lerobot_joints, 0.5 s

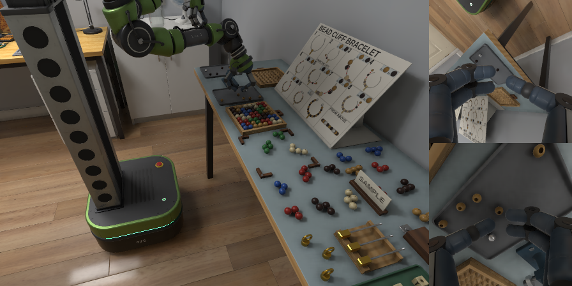R joints -20 7 83 -33 -69 -118, 534 -113 825, -2 1 -100, -82 57 2, 12, tips 0 -15 129, 12 14 131, -12 14 130. L joints 29 3 109 12 -88 -155, 474 343 961, 0 -50 -87, 71 61 -35, 13, tips 0 15 130, 12 -15 131, -12 -14 131. Torso joints 716. Base. Camera 190 -990 1308, 20 75 -63, 97 -26 0
{"right_j1.pos": -20.0, "right_j2.pos": 6.6, "right_j3.pos": 83.1, "right_j4.pos": -33.4, "right_j5.pos": -68.6, "right_j6.pos": -118.3, "right_grip.pos": 10, "right_thumb_x.pos": 0.0, "right_thumb_y.pos": -15.2, "right_thumb_z.pos": 129.5, "right_index_x.pos": 11.5, "right_index_y.pos": 14.4, "right_index_z.pos": 130.6, "right_middle_x.pos": -11.5, "right_middle_y.pos": 13.7, "right_middle_z.pos": 130.5, "left_j1.pos": 29.0, "left_j2.pos": 3.4, "left_j3.pos": 108.9, "left_j4.pos": 12.2, "left_j5.pos": -87.9, "left_j6.pos": -154.5, "left_grip.pos": 10, "left_thumb_x.pos": 0.0, "left_thumb_y.pos": 15.3, "left_thumb_z.pos": 129.6, "left_index_x.pos": 11.5, "left_index_y.pos": -14.6, "left_index_z.pos": 131.2, "left_middle_x.pos": -11.5, "left_middle_y.pos": -14.0, "left_middle_z.pos": 130.6, "t1.pos": 716.1, "forward.pos": 0.0, "left.pos": 0.0, "turn_left.pos": 0.0}

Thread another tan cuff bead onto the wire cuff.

{"right_j1.pos": -19.8, "right_j2.pos": 6.7, "right_j3.pos": 80.8, "right_j4.pos": -33.9, "right_j5.pos": -66.6, "right_j6.pos": -117.1, "right_grip.pos": 10, "right_thumb_x.pos": 0.0, "right_thumb_y.pos": -14.9, "right_thumb_z.pos": 129.5, "right_index_x.pos": 11.5, "right_index_y.pos": 14.8, "right_index_z.pos": 130.4, "right_middle_x.pos": -11.5, "right_middle_y.pos": 13.4, "right_middle_z.pos": 130.1, "left_j1.pos": 29.0, "left_j2.pos": 3.4, "left_j3.pos": 108.9, "left_j4.pos": 12.2, "left_j5.pos": -87.9, "left_j6.pos": -154.5, "left_grip.pos": 10, "left_thumb_x.pos": 0.0, "left_thumb_y.pos": 15.4, "left_thumb_z.pos": 129.6, "left_index_x.pos": 11.5, "left_index_y.pos": -14.9, "left_index_z.pos": 131.2, "left_middle_x.pos": -11.5, "left_middle_y.pos": -13.7, "left_middle_z.pos": 130.9, "t1.pos": 716.1, "forward.pos": 0.1, "left.pos": 0.0, "turn_left.pos": 0.0}
